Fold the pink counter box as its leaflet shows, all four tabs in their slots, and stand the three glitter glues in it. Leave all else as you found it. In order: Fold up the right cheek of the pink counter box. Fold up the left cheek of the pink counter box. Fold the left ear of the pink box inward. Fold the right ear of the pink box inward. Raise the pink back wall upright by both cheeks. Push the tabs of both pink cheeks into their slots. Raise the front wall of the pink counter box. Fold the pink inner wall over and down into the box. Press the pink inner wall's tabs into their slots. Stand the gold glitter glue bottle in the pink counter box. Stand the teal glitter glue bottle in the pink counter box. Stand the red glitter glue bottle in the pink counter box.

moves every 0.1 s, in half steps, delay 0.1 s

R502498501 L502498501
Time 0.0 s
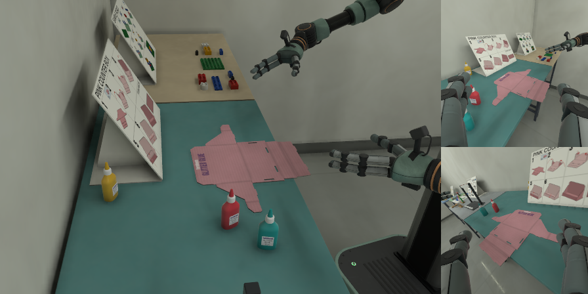C532 R546622559446528421425527560126t500425646i512574647m488574647e648574625 L572610430435514575576505565126t500575645i512426647m488426647e676581426

B505499494
L503498499 B517495481
R500500500 B532490464
B543487451
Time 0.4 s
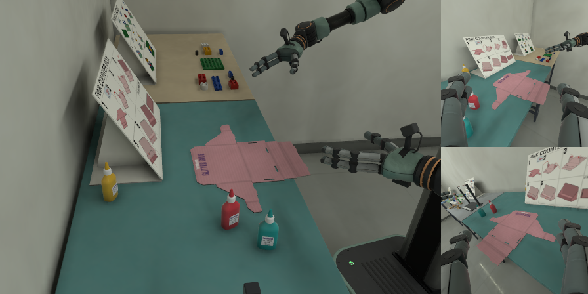C532 R544621566442527424428527564126t500425646i512574647m488574647e647574627 L563610435439514578579505561126t500575645i512426647m488426647e664581427

B546486447
B540488455
B528491468
B512496485
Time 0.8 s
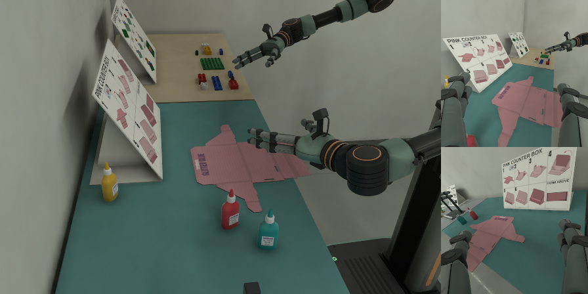C532 R528623585433528432438528573126t500425646i512574647m488574647e643574631 L530612453450515585587504550126t500575645i512426647m488426647e634581431

hold
hold
hold
hold
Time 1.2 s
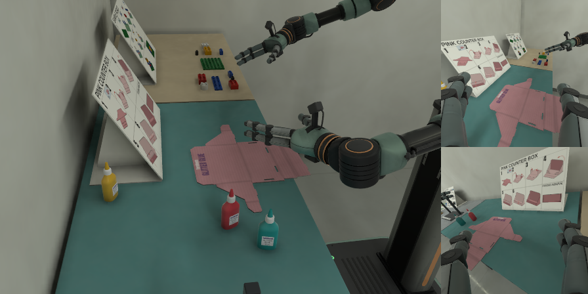C532 R533621585432527432438527573126t500425646i512574647m488574647e644574632 L535610453450514586587505550126t500575645i512426647m488426647e634581431

hold
hold
hold
hold
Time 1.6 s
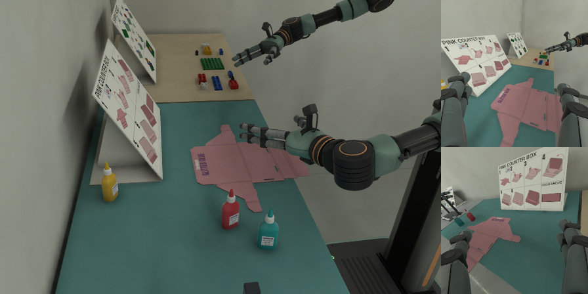C532 R530622586432528432438528573126t500425646i512574647m488574647e643574631 L531611453450515586587504550126t500575645i512426647m488426647e633581431

hold
hold
hold
hold
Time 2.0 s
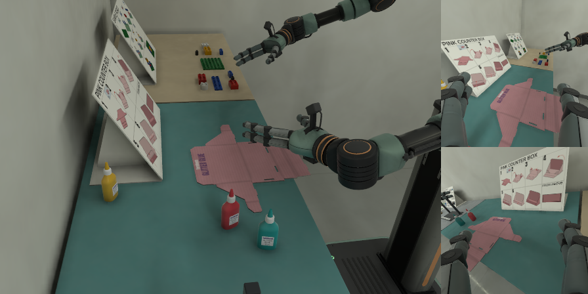C532 R531622585432528432438527573126t500425646i512574647m488574647e644574631 L533610453450514586587505550126t500575645i512426647m488426647e633581431

hold
hold
hold
hold
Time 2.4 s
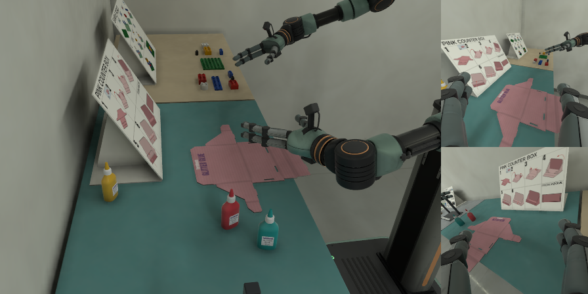C532 R531622585432528432438528573126t500425646i512574647m488574647e644574631 L532610453450515586587505550126t500575645i512426647m488426647e633581431

hold
hold
hold
hold
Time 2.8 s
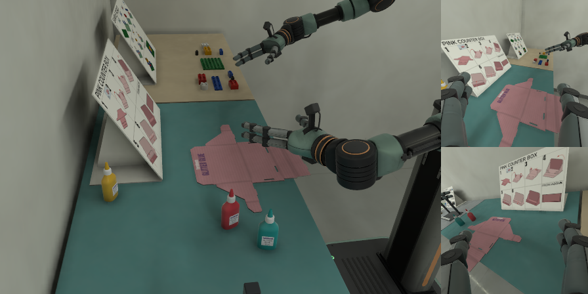C532 R531622585432528432438528573126t500425646i512574647m488574647e644574631 L532611453450515586587505550126t500575645i512426647m488426647e633581431

hold
hold
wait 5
R501498498501500498500t500501500i500499500m500499500 L501498503t500499500i500501500m500501500
R497498489505500491500t500509500i500491500m500491500 L501506514498502496500t500491500i500509500m500509500
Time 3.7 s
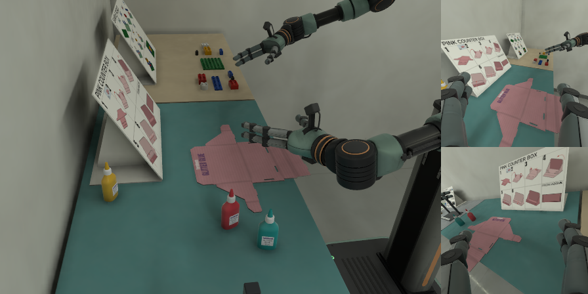C532 R531622585432528432438528573126t500425646i512573647m488573647e643574631 L532611453450515586587505550126t500575646i512426647m488426647e633581431

R491496479507502483500t500512500i500488500m500488500 L498514527496506491500t500488500i500512500m500512500
R487496470511504476500t500511499i500489499m500489499 L498520540492508486500t500489500i500511500m500511500
R487496467513504473500t500508499i500490499m500490499 L496524546491508483500t500492500i500511500m500511500
R481494464517504471500t500506500i500489500m500489500 L496528551488508481500t500494500i500511500m500511500
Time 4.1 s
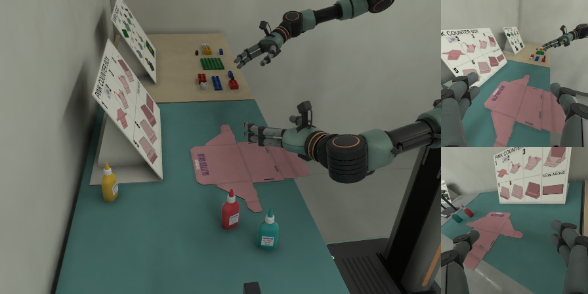C532 R528622580436543436444531577102t500439645i512559647m488559647e641575630 L532615461456523587589499545103t500561646i512441647m488441647e630582435

R482496462518504469500t500506500i500488500m500488500 L495530553486510480500t500494500i500511500m500511500
R479498460517504466500t500506500i500487499m500487499 L495530557483510477500t500494500i500511500m500511500
R480500463518506464500t500507500i500488494m500488494 L497528554483508477500t500493499i500511495m500511495
R479500460518506464500t500508500i500487488m500487488 L495526553481506477500t500492499i500511491m500511491
